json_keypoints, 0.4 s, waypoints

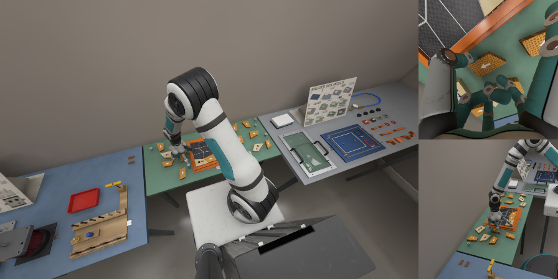R 476 217 48, 0 0 -100, -1 100 0, 46, tips 0 -45 147, 111 -36 130, 15 20 147, -14 20 146, 20 7 93. Base. Camera 10 167 867, 53 -17 -83, -30 -95 0
{"arm": {"points": [476.0, 217.0, 167.9, 476.2, 183.7, 48.0, 475.3, 250.1, 47.9], "thumb": [0.0, -45.0, 146.5], "index": [110.6, -36.2, 129.9], "middle": [14.6, 19.7, 146.7], "ring": [-13.9, 19.7, 146.3], "little": [19.9, 6.7, 93.3]}, "base": [0.0, 0.0, 0.000]}

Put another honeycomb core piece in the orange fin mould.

{"arm": {"points": [476.9, 215.3, 141.8, 476.8, 181.7, 21.8, 476.4, 248.5, 21.7], "thumb": [0.0, -44.7, 146.5], "index": [111.3, -36.5, 129.2], "middle": [14.8, 19.7, 146.7], "ring": [-14.1, 19.7, 146.3], "little": [20.0, 6.7, 93.2]}}
